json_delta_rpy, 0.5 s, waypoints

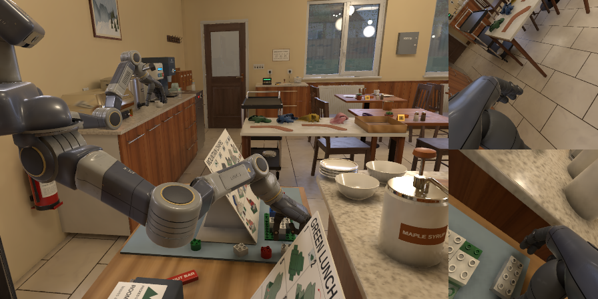R 601 -426 63, 0 0 -100, 71 -70 0, 77, tips 14 1 125, 24 93 125, 6 93 126, -10 40 66, -21 39 59. L 620 470 357, 0 0 -100, -94 -34 0, 96, tips 15 12 123, 21 -106 124, 4 -106 125, -13 -107 122, -28 -104 102. Base. Camera 15 -914 548, 56 77 -29, 80 -60 -3

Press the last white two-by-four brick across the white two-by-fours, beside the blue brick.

{"right": {"position": {"x": -0.6, "y": -1.1, "z": -9.4}, "rotation": {"roll": 0.2, "pitch": 0.1, "yaw": -5.0}, "grip": 0.80, "thumb": {"thumb_x": 0.1, "thumb_y": 0.1, "thumb_z": 0.0}, "index": {"index_x": 0.0, "index_y": 0.2, "index_z": 0.0}, "middle": {"middle_x": 0.0, "middle_y": 0.7, "middle_z": -0.1}, "ring": {"ring_x": -0.1, "ring_y": 0.0, "ring_z": 0.1}, "little": {"little_x": 0.3, "little_y": 0.2, "little_z": 0.6}}, "left": {"position": {"x": -0.1, "y": 0.2, "z": 0.0}}}
